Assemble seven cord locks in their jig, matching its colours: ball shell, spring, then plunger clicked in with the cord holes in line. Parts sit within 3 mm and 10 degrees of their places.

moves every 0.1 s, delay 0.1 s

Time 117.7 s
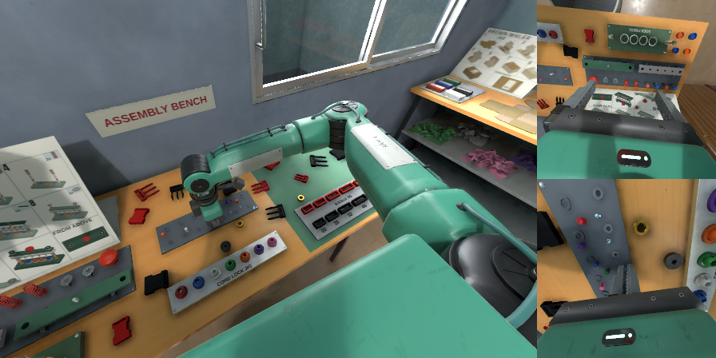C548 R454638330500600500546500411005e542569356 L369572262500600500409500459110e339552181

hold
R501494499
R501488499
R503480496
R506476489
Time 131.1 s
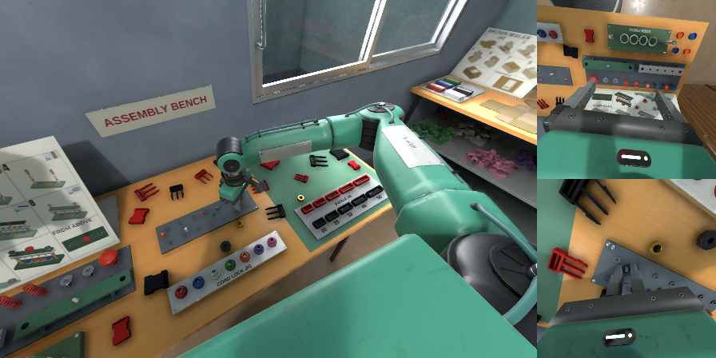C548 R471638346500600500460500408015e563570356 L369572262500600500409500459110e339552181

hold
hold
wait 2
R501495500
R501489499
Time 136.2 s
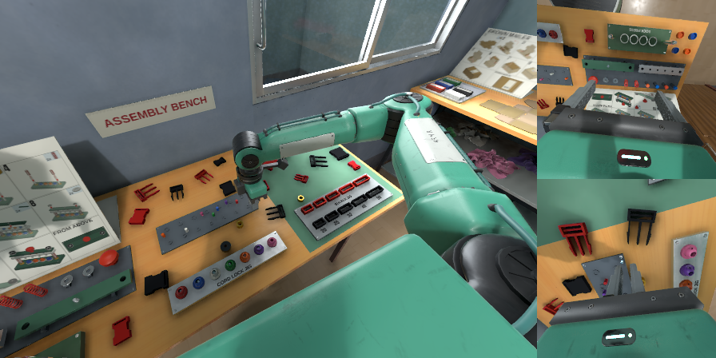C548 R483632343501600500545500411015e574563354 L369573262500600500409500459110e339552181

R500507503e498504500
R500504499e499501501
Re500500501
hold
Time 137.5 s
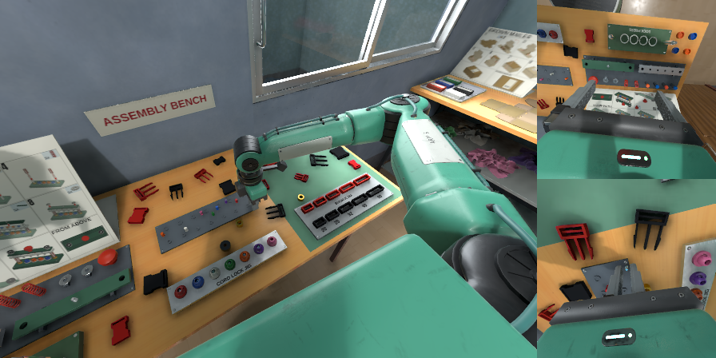C548 R483636345500600500546500411015e574564354 L369571262500600500409500459110e339551181

hold
hold
R501499500500500501492
hold
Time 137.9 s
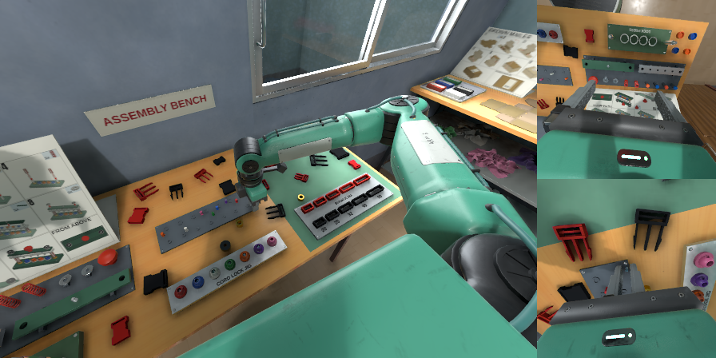C548 R483637345500600500546500411015e574565354 L369572262500600500409500459110e339551181

hold
R501499499500500500497
hold
hold
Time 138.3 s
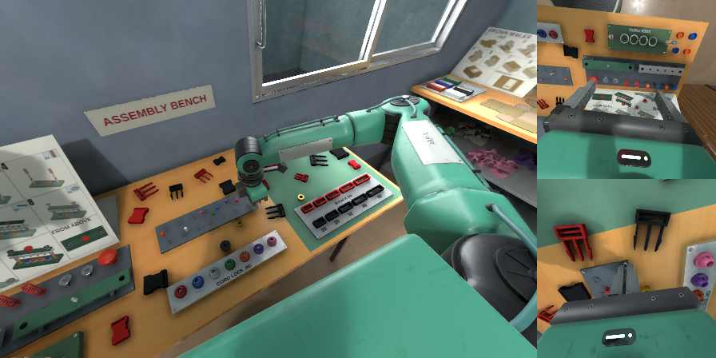C548 R483637345500600500546500411004e574565354 L369571262500600500409500459110e339551181

R501499500500500500508
hold
hold
hold
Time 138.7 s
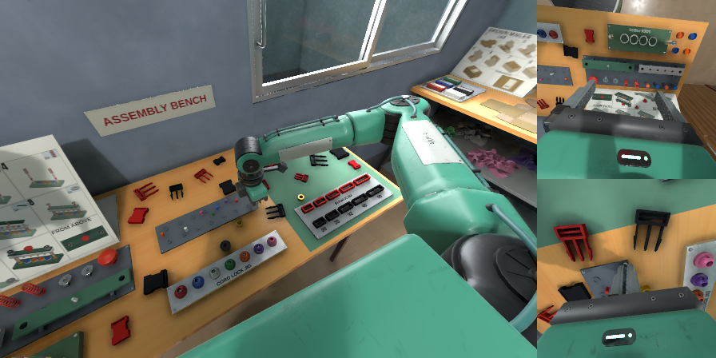C548 R483637345500600500546500411005e574565354 L369572262500600500409500459110e339551181

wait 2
R501495499
R501489499
R503481496
R506476490
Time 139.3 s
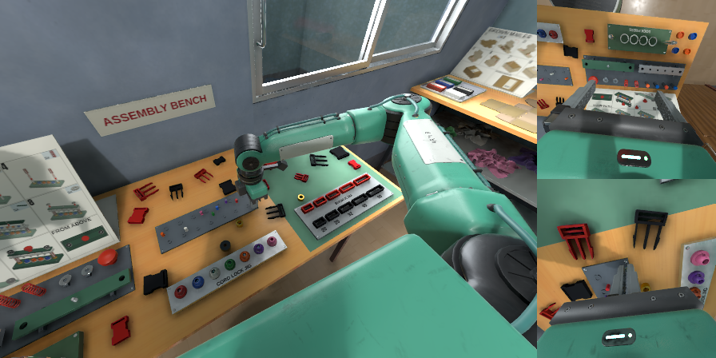C548 R483634345500600500546500411005e574564354 L369572262500600500409500459110e339551181

R512479476
R519487463
R522494455e511496497
R522498454
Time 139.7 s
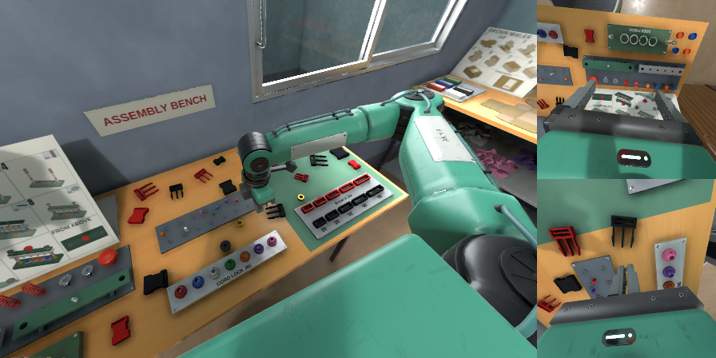C548 R489627333500600501546501411005e578561353 L369572262500600500409500459110e339551181

R520500460
R516502468
R511503478
R507504487
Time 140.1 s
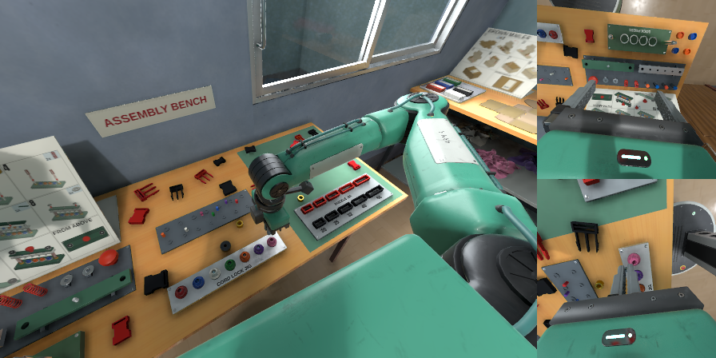C548 R496628317500600500546501411005e581562352 L369572262500600500409500459110e339552181

R504504493
R502503497
R501502499
R501501500
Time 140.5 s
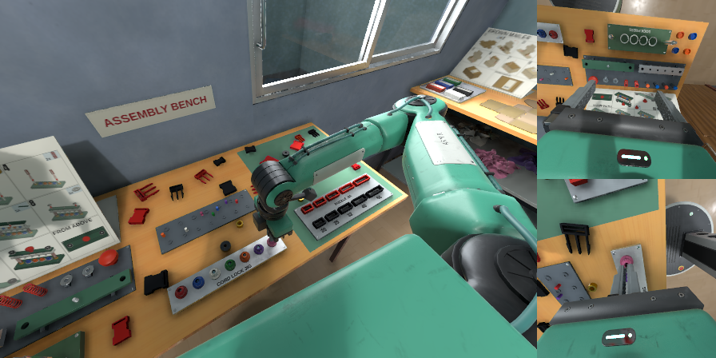C548 R497630315500600500546500411005e581564352 L369572262500600500409500459110e339552181

hold
hold
R501502499
R501505499
R501507499
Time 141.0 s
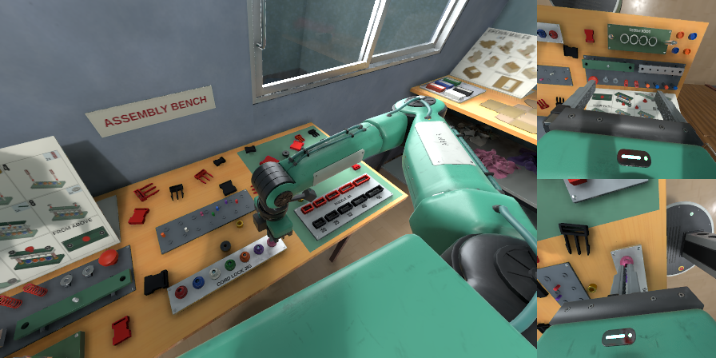C548 R497631315500600500546500411005e581564352 L369572262500600500409500459110e339552181

R500507500
R500505500
R501503499
hold
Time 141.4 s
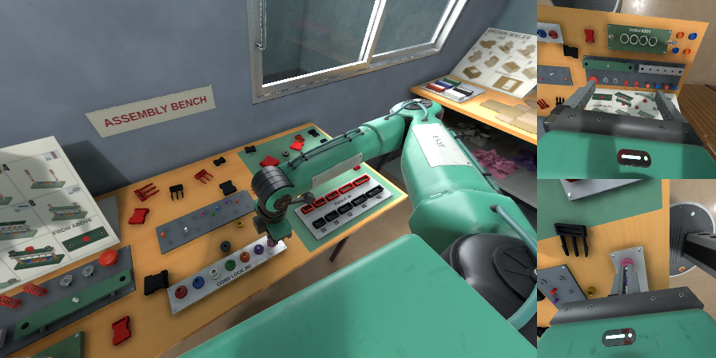C548 R497633315500600500546500411005e581566352 L369572262500600500409500459110e339552181

R501500499500500500510
hold
hold
hold
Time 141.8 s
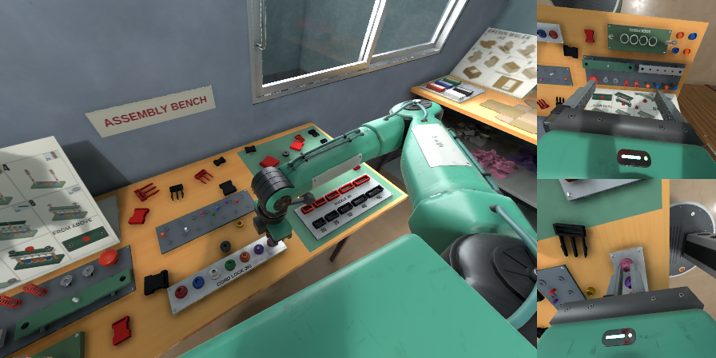C548 R497634315500600500546500411015e581566352 L369572262500600500409500459110e339552181

hold
hold
hold
R501495499
R501490500
